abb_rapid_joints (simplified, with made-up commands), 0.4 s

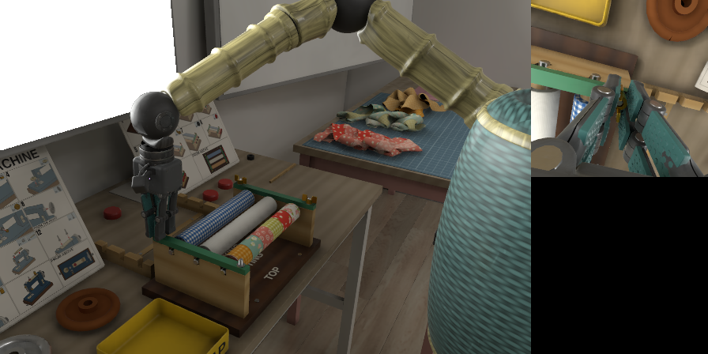R joints 123 -5 60 86 -51 -64 -21, 667 276 893, 0 0 -100, 100 8 0, 10. Torso joints 501. Base. Camera 19 851 1394, 52 -75 -41, -81 -59 4
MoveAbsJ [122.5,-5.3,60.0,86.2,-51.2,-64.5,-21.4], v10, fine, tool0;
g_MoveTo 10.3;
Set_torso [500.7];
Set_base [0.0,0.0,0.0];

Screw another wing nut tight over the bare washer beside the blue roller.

MoveAbsJ [129.3,-10.1,51.4,86.1,-38.8,-58.5,25.6], v100, fine, tool0;
g_MoveTo 7.6;
